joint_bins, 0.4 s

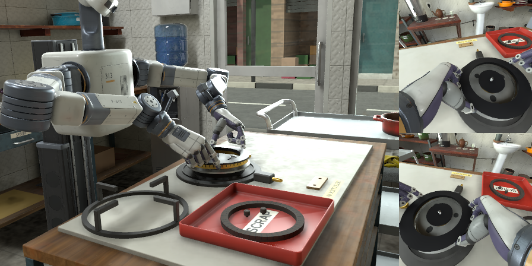R joints 91 60 -105 135 35 -58 119, 482 -123 64, 13 51 -85, 97 -25 0, 59, tips 10 -3 124, 12 99 124, 6 44 72, -10 40 64, -21 39 58. L joints 77 46 -88 124 43 -56 99, 503 30 63, -1 -52 -85, -100 2 0, 60, tips 11 4 124, 12 -97 124, 6 -43 72, -10 -40 64, -21 -39 58. Torso joints 644. Base. Camera 895 -1125 406, -38 90 -23, 92 38 -3

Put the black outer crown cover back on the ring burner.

125 127 127 127 124 129 129 117 128 128 128 128 128 128 128 128 128 128 128 128 128 128 128 125 128 127 127 125 129 128 119 128 128 128 128 128 128 128 128 128 128 128 128 128 128 128 128 128 128 128
